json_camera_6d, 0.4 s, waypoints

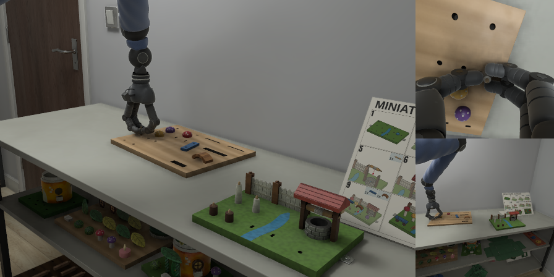R -230 -20 1543, -2 95 30, -79 -20 58, 1, tips 0 -14 158, 15 9 160, -15 10 160. Base. Camera 475, 2 -95 -30
{"arm": {"position": [-0.230, -0.020, 1.543], "rotation": [-0.609, 0.223, -0.761, -0.793, -0.201, 0.576], "gripper": 0.001, "thumb": [0.000, -0.014, 0.158], "index": [0.015, 0.009, 0.160], "middle": [-0.015, 0.010, 0.160]}, "base": [0.000, 0.000, 0.000]}

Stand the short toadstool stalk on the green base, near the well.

{"arm": {"position": [-0.229, -0.039, 1.537], "rotation": [-0.603, 0.219, -0.767, -0.797, -0.195, 0.572], "gripper": 0.000, "thumb": [0.000, -0.011, 0.157], "index": [0.015, 0.007, 0.159], "middle": [-0.015, 0.007, 0.159]}, "base": [0.000, 0.000, 0.000]}
